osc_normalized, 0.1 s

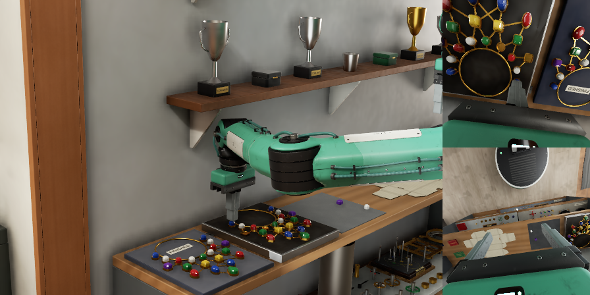R 403 -134 312, 0 0 -100, 0 100 0, 110. L 705 335 49, 0 0 -100, 0 100 0, 0. Camera -387 1482 671, 68 -68 -27, -71 -71 2

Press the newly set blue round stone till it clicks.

[-0.005, 0.001, 0.002, 0.000, 0.000, 0.000, -1.00, -0.014, -0.087, 0.013, 0.001, 0.003, 0.014, 0.65]
